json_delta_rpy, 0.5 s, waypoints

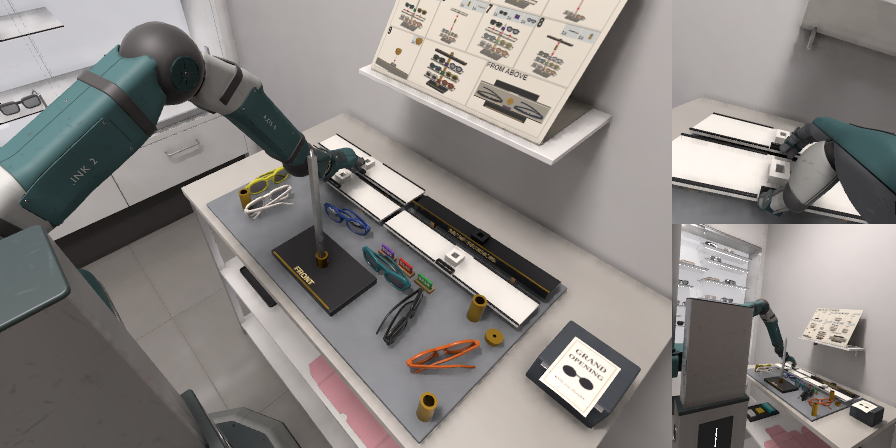R 242 -689 66, 41 -24 -88, -27 -95 14, 63, tips 15 8 125, 21 86 126, 4 86 125. Base. Camera -396 -165 712, 55 -43 -71, -65 -76 -3

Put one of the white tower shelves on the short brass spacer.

{"arm": {"position": {"x": 0.1, "y": -0.2, "z": -14.5}, "rotation": {"roll": -0.1, "pitch": 0.0, "yaw": 0.0}, "grip": 0.64, "thumb": {"thumb_x": 0.0, "thumb_y": 2.4, "thumb_z": 0.0}, "index": {"index_x": 0.0, "index_y": -2.4, "index_z": 0.0}, "middle": {"middle_x": 0.1, "middle_y": -2.4, "middle_z": -0.1}}}
